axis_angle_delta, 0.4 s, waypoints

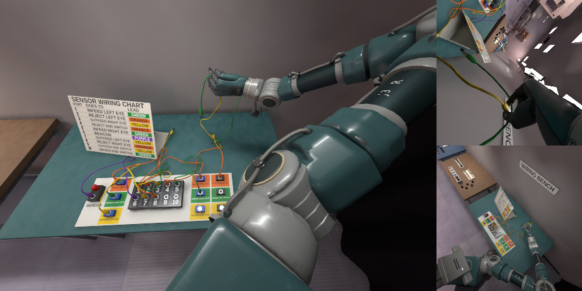R 422 -461 411, 93 -37 4, 37 93 0, 2, tips 13 35 124, 16 58 126, 7 45 63, -10 43 56, -22 41 51. Base. Head -53 55. Camera 94 -64 706, 35 -45 -82, -80 -61 0

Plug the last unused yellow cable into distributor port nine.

position: -7.7 -0.2 -9.7; rotation: 0.52 0.79 0.33 19.3; gripper: 0.0; thumb: 0.5 2.6 -1.1; index: 0.5 -2.5 -1.2; middle: 0.0 0.0 0.1; ring: 0.0 0.0 0.1; little: 0.1 0.0 0.1
head: 0.0 -0.1
